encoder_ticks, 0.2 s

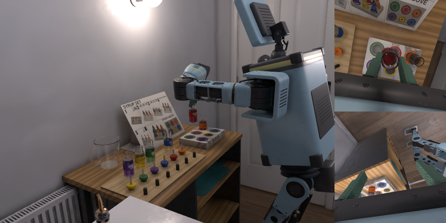R joints 146 93 -118 125 -72 93 130, 313 -394 1095, 2 25 -97, -100 8 0, 110. L joints 105 15 -83 91 73 -95 -97, 524 30 1088, 32 4 -95, 15 -99 1, 36. Torso joints 490. Base. Camera -428 1278 1470, 66 -71 -26, -74 -67 -5
3707,3109,709,3474,1228,3110,3524,110,3248,2221,1107,3086,2877,967,941,36,490,0,0,2048

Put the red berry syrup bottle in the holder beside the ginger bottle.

3707,3109,709,3475,1228,3110,3525,110,3213,2174,1082,3049,2836,1001,951,0,490,0,0,2048
